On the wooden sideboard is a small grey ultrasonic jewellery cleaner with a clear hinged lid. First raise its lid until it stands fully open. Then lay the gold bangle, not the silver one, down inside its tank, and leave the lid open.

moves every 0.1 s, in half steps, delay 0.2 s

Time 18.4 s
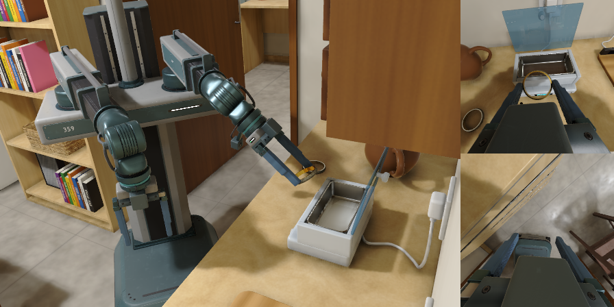C530 R442652422500600500404500473080e430589444 L533630440566565462451499413064e482589490

L549494452
R499496502 L534494467
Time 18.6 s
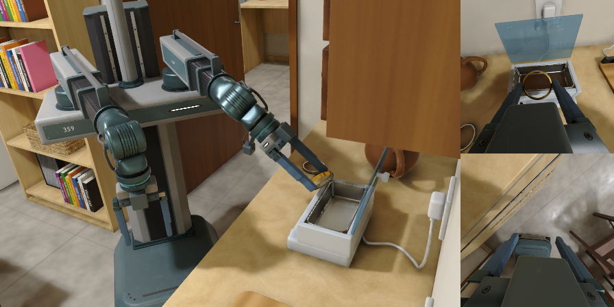C530 R442652422500600500404500473080e430589444 L540629433567564462450500413064e488589483

L517494482
L505496496
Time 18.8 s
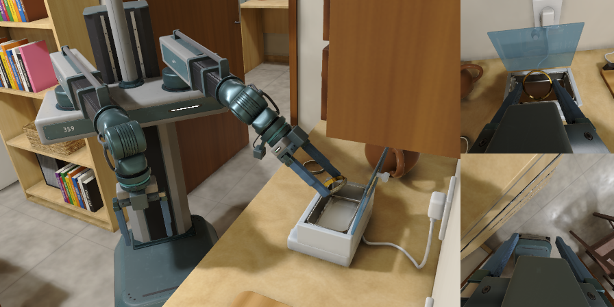C530 R442652422500600500404500473080e430589444 L545629428567563462451500413064e493589477

hold
hold
